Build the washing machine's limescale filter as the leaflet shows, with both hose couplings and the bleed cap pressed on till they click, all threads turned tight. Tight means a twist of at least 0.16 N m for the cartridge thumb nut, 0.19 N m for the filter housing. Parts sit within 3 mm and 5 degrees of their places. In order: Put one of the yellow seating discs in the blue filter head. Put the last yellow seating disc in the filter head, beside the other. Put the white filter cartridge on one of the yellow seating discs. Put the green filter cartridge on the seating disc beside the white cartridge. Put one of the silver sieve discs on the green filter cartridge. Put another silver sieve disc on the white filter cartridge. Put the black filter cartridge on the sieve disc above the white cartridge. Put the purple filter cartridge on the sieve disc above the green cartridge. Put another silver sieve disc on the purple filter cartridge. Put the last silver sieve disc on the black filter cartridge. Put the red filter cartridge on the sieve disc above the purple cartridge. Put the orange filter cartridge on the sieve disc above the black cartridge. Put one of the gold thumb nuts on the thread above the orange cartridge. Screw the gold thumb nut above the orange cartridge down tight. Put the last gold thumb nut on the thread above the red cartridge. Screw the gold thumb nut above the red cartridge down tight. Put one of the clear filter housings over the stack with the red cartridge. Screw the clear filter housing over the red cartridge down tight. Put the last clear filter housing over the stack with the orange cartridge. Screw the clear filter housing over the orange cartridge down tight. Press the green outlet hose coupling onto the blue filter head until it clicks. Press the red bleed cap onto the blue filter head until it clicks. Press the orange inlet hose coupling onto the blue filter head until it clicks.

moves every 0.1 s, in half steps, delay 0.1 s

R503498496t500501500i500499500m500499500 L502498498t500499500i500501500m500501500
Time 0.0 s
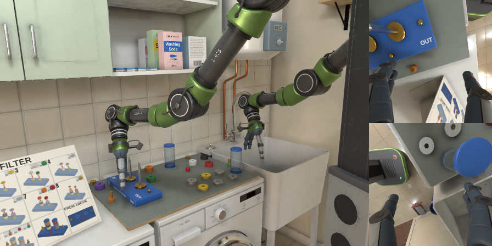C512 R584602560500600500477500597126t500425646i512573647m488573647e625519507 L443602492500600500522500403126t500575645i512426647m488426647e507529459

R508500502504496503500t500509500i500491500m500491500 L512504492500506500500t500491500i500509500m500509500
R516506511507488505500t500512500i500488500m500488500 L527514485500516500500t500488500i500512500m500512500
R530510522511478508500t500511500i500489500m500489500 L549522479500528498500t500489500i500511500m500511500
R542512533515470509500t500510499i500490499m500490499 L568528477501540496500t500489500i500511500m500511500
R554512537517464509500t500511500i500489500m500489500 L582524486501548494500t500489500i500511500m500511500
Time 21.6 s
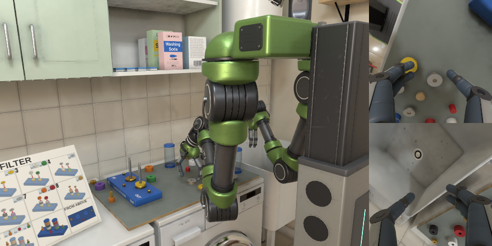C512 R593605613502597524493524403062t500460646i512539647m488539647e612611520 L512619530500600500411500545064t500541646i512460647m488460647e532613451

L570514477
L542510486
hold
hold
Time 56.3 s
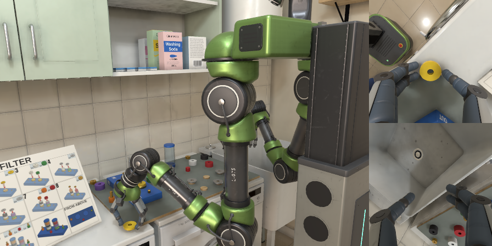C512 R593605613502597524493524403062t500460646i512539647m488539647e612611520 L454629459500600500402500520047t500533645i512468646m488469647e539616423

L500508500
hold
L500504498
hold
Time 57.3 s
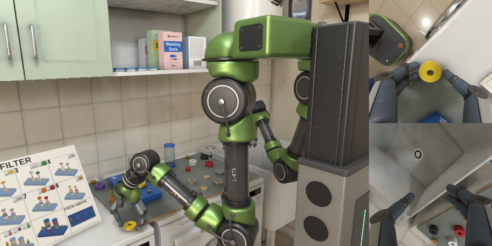C512 R593605613502597524493524403062t500460646i512539647m488539647e612611521 L454631459500600500402500520042t500531645i512472646m488472647e540616422

Lt500496500i500505500m500499500
Lt500496500m500499500
L500496500t500498500i500502500m500503500
L502490500t500490497i500508498m500510498
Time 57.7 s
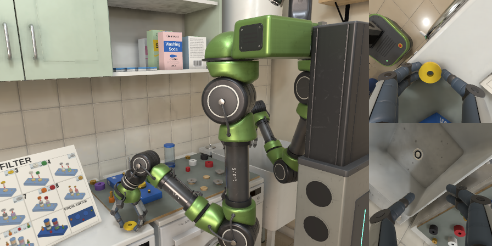C512 R593605613502597524493524403062t500460646i512539647m488539647e612611521 L454631459500600500402500520038t500528645i512474647m488472647e540616422

L502480500t500482494i500514496m500516496
L502470502t500479493i500517495m500517495
L502464509t500485496i500513497m500513497
L503462515t500487497i500512497
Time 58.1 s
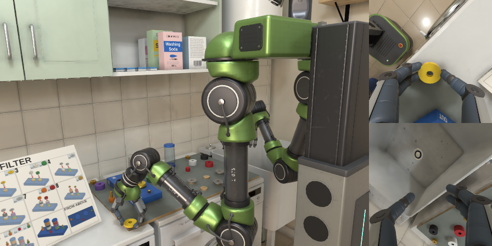C512 R593605613502597524493524403062t500460646i512539647m488539647e612611521 L454627459500600500402500520034t500526644i512476646m488474647e538616423

L503466517
L503472517
L502482513
L503490507
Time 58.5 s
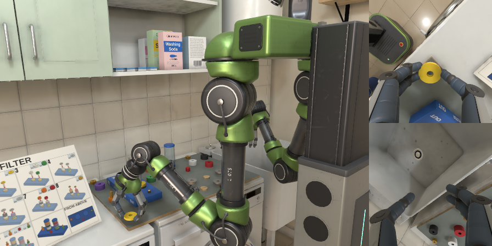C512 R593605613502597524493524403062t500460646i512539647m488539647e612611521 L454623462500600500402500520034t500527645i512476647m488474647e534616425

hold
hold
hold
L497484514500502500500
L493468533500504500500
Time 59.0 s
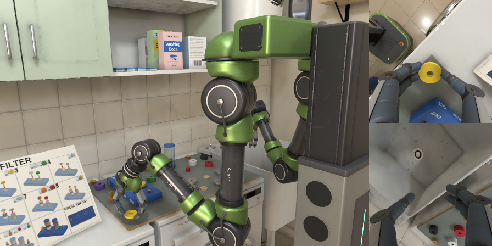C512 R593605613502597524493524403062t500460646i512539647m488539647e612611520 L455622462500600500402500520034t500527645i512476647m488474647e534616425

L487450567500506500500
L481438594500510500500
L475430615500512500500
L475424626502512500500
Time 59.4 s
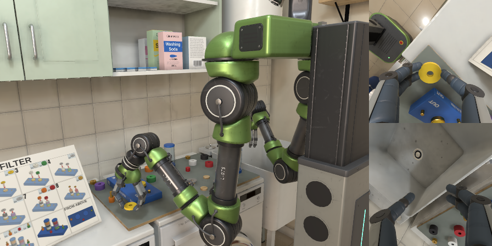C512 R593605613502597524493524403062t500460646i512539647m488539647e612611520 L453615472500600500403500523034t500527645i512476647m488474647e522615433

L475422630502512500500
L475420630502512500500
L475420630500514500500
L475422630500514500500
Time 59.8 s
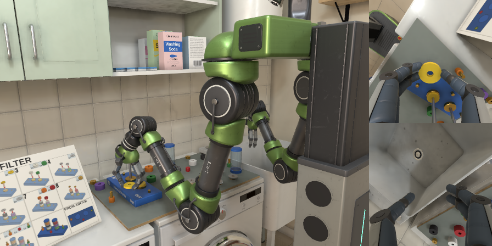C512 R593605613502597524493524403062t500460646i512539647m488539647e612611520 L449604492500600500404500530034t500527645i512476647m488474647e508610449

L474422631500514500500
L474428633502514500500
L473442637502514500500
L473462639502514500500t500485495i500512496m500513496
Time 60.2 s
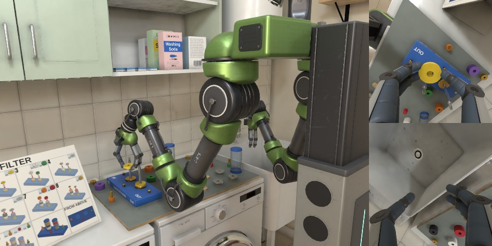C512 R593605613502597524493524403062t500460646i512539647m488539647e612611520 L445593512500600499407501537034t500527645i512476647m488474647e498600465

L473482639502514500500t500483494i500514495m500515495
L475498630502514500500t500481493i500515495m500516495
L480514600t500480493i500516495m500517495
L487524567
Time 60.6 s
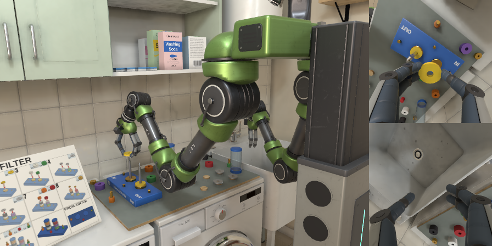C512 R593605613502597524493524403062t500460646i512539647m488539647e612611520 L441590533501600499410501543033t500526644i512476646m488474647e495591476

L493524533502504500500
L497514514t500483495i500514496m500515496
Lt500487497i500511497m500512497
hold
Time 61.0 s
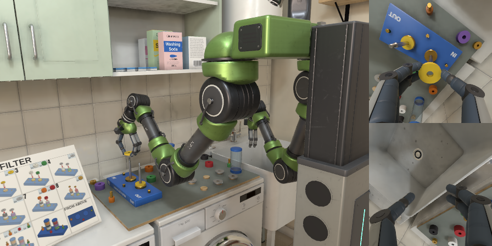C512 R593605613502597524493524403062t500460646i512539647m488539647e612611520 L440593540501600500411501545034t500526644i512476646m488474647e495591477

Lt500486496
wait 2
L499506496
L497516493498500498500
L497528493
